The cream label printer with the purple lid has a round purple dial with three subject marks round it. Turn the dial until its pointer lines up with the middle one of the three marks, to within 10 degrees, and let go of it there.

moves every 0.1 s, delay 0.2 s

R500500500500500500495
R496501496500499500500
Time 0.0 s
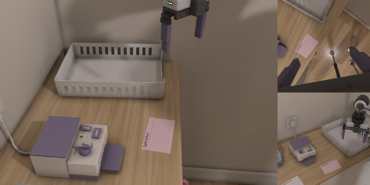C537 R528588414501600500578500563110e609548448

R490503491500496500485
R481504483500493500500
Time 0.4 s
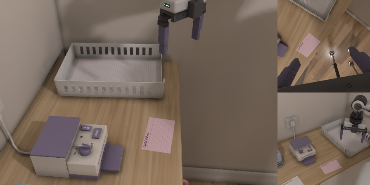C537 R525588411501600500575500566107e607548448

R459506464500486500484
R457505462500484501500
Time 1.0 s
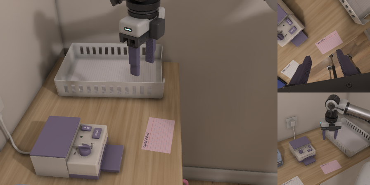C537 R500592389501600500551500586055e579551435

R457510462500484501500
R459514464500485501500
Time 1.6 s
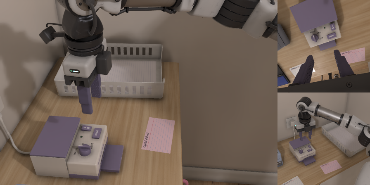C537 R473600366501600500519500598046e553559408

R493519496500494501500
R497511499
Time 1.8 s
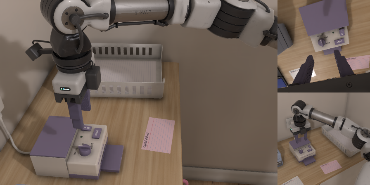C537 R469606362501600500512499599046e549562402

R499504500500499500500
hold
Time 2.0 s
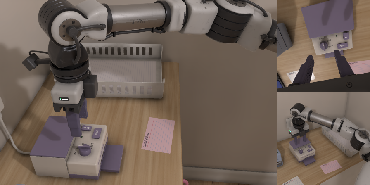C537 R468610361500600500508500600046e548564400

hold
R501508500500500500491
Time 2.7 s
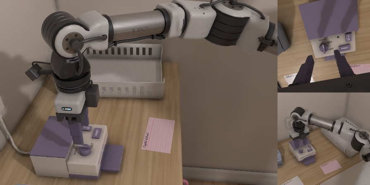C537 R469616361500600500508500600046e548568403

R500517500
R500513500
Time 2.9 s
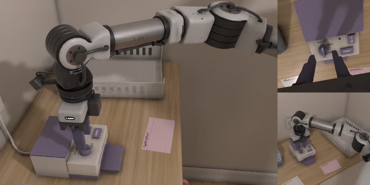C537 R469622361500600500508500600037e548571404

R500508500
R500506500500500501481
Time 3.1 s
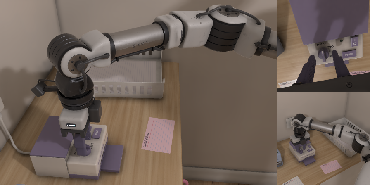C537 R469626361500600500508500600037e548573405

R500504500
R500502500
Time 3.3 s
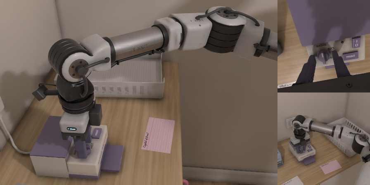C537 R469628361500600499508500600037e548574405

hold
hold
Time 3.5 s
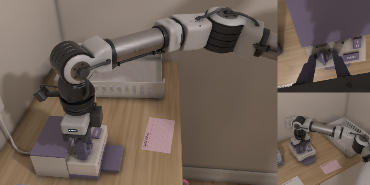C537 R469629361499600500508501600037e548574406

hold
hold
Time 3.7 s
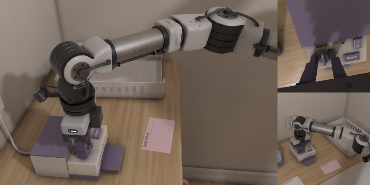C537 R469629361499600499508501600027e548574406

hold
R500500500500504500500
R500500500500508500500
R500500500500512500500
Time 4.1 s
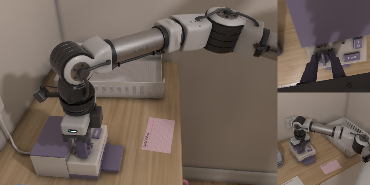C537 R469629361499600499508501600027e548574406

R500500500500516500500
R500500500500518500500
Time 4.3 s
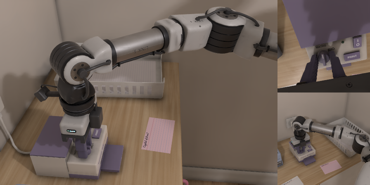C537 R469629361499600500513501599027e548574405

R500500500500518500500
R500500500500517500500
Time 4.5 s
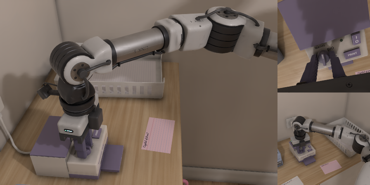C537 R469629361499600500525500597027e548574405

R500500500500517500500
R500500500500518500500
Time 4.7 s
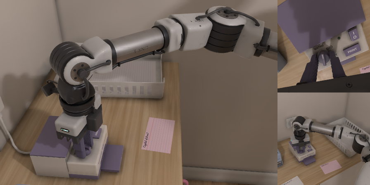C537 R469629361499600500538500593027e548573405

R500500500500518500500
R500500500500518500500
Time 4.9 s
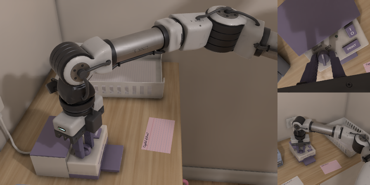C537 R469629361499600500549500587027e548573405

R500500501500518500500
R500500501499518500500
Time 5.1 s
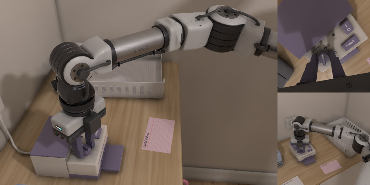C537 R469629361499600500561500579027e548573405

R500500501499517500500
R500500501500517500500
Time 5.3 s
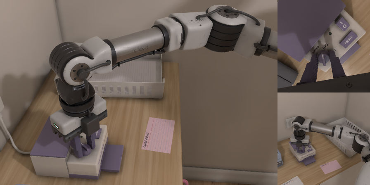C537 R469629361499600500571500570027e548573405

R500500501500516500500
R500500501500512500500
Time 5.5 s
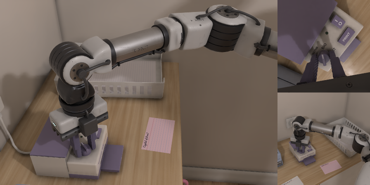C537 R469629361500600500580500560027e548573405

R500500501500508500500
hold
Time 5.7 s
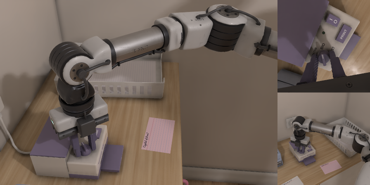C537 R469629361500600500587500550027e548572405

R500500501501501500500
hold
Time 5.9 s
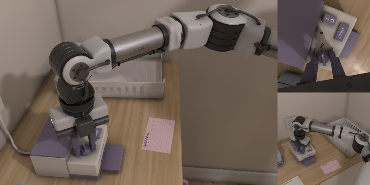C537 R469629361500600500590500544027e548572405

hold
R500500501500500500511
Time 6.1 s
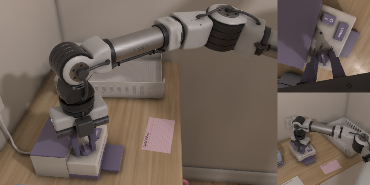C537 R469629361500600500590500543027e548572405

hold
hold
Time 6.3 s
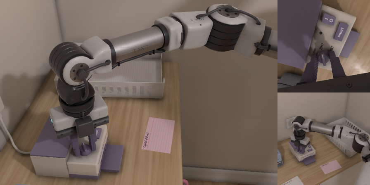C537 R469629361500600500590500543027e548572405

hold
R500497499
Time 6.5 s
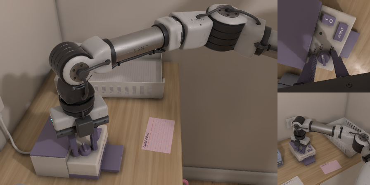C537 R469629362500600500590500543038e548572405

R500492499
R501483499
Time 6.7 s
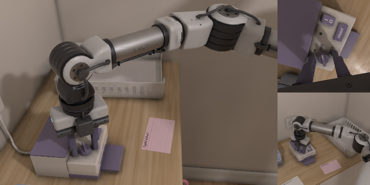C537 R469629362500600500590500543038e548572405

R501475500
R500468500500500500533
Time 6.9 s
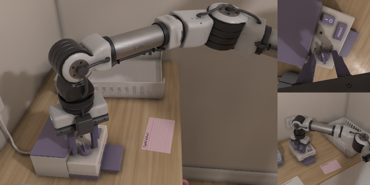C537 R469627361500600500590500543038e548571405

R500464500
R500463500
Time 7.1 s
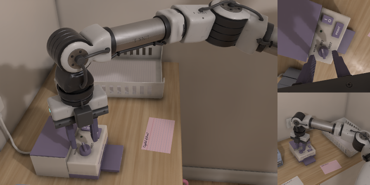C537 R469621361500600500590500543038e548569404

R501467500
R501474499
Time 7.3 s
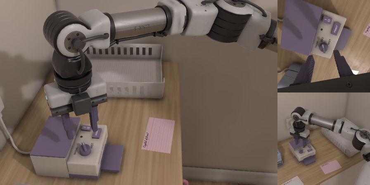C537 R469612361500600500590500543051e549565403

R500482499
R500489500
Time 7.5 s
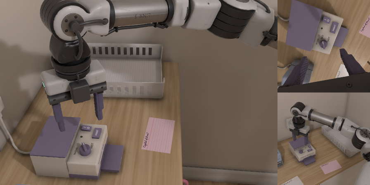C537 R469606361500600500590500543071e549562401

hold
hold
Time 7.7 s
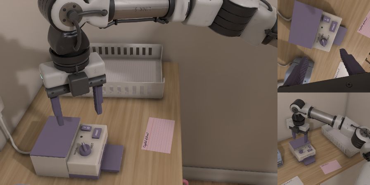C537 R469602361500600500590500543071e549560400

hold
hold
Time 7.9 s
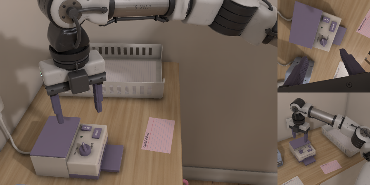C537 R469602361500600500590500543071e549560399

hold
hold
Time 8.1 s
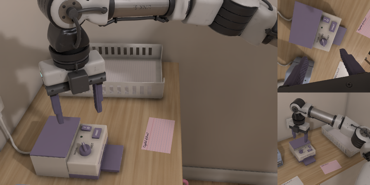C537 R469602361500600500590500543071e549560399

hold
hold
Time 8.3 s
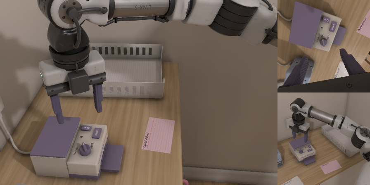C537 R469602361500600500590500543071e549560399

hold
hold
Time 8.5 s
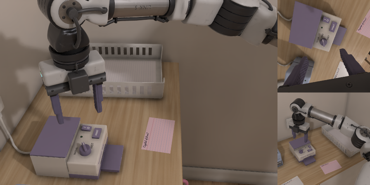C537 R469602361500600500590500543071e549560399

done
